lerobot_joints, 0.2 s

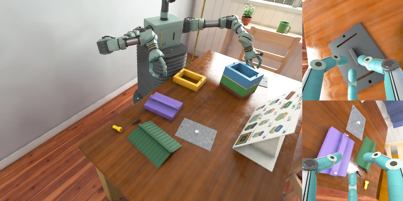R joints 107 70 -85 135 -149 100 -83, 504 -325 202, 76 -7 -64, 28 -87 42, 50, tips 0 -33 146, 28 17 146, -28 17 146. L joints 108 54 -110 89 -136 82 -44, 643 430 94, 51 27 -82, 47 -88 0, 24, tips 0 21 145, 17 -10 144, -17 -10 144. Torso joints 182. Base. Camera 1231 -853 807, -62 39 -68, 51 86 3
{"right_j1.pos": 107.4, "right_j2.pos": 69.6, "right_j3.pos": -85.3, "right_j4.pos": 134.6, "right_j5.pos": -148.9, "right_j6.pos": 100.3, "right_j7.pos": -83.5, "right_grip.pos": 35, "right_thumb_x.pos": 0.0, "right_thumb_y.pos": -32.8, "right_thumb_z.pos": 146.5, "right_index_x.pos": 28.2, "right_index_y.pos": 16.6, "right_index_z.pos": 146.4, "right_middle_x.pos": -28.3, "right_middle_y.pos": 16.6, "right_middle_z.pos": 146.4, "left_j1.pos": 107.7, "left_j2.pos": 53.6, "left_j3.pos": -110.2, "left_j4.pos": 89.3, "left_j5.pos": -135.9, "left_j6.pos": 81.9, "left_j7.pos": -44.3, "left_grip.pos": 17, "left_thumb_x.pos": 0.0, "left_thumb_y.pos": 20.5, "left_thumb_z.pos": 144.9, "left_index_x.pos": 16.7, "left_index_y.pos": -9.6, "left_index_z.pos": 144.4, "left_middle_x.pos": -17.2, "left_middle_y.pos": -9.9, "left_middle_z.pos": 144.2, "t1.pos": 182.0, "forward.pos": 0.0, "left.pos": 0.0, "turn_left.pos": 0.0}

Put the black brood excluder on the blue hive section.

{"right_j1.pos": 107.4, "right_j2.pos": 69.6, "right_j3.pos": -85.3, "right_j4.pos": 134.6, "right_j5.pos": -149.0, "right_j6.pos": 100.3, "right_j7.pos": -83.4, "right_grip.pos": 35, "right_thumb_x.pos": 0.0, "right_thumb_y.pos": -33.4, "right_thumb_z.pos": 146.9, "right_index_x.pos": 28.8, "right_index_y.pos": 17.0, "right_index_z.pos": 146.9, "right_middle_x.pos": -28.8, "right_middle_y.pos": 17.0, "right_middle_z.pos": 146.9, "left_j1.pos": 103.7, "left_j2.pos": 53.5, "left_j3.pos": -112.4, "left_j4.pos": 91.3, "left_j5.pos": -145.6, "left_j6.pos": 81.2, "left_j7.pos": -34.0, "left_grip.pos": 16, "left_thumb_x.pos": 0.0, "left_thumb_y.pos": 19.1, "left_thumb_z.pos": 145.7, "left_index_x.pos": 15.3, "left_index_y.pos": -8.9, "left_index_z.pos": 145.2, "left_middle_x.pos": -15.8, "left_middle_y.pos": -9.2, "left_middle_z.pos": 145.1, "t1.pos": 182.0, "forward.pos": 0.0, "left.pos": -0.1, "turn_left.pos": 0.0}
